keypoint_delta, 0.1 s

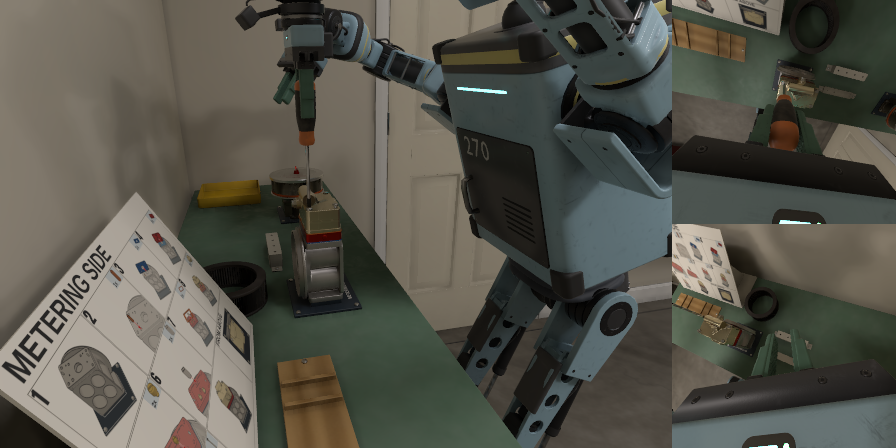R -122 63 1013, -46 76 -45, -70 0 71, 20. L -51 64 716, -1 100 2, -21 -2 98, 29. Base. Camera 1276, -1 35 94, 100 3 0

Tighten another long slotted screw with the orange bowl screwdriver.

R500500500 L501502496504501478497499513 B500500500
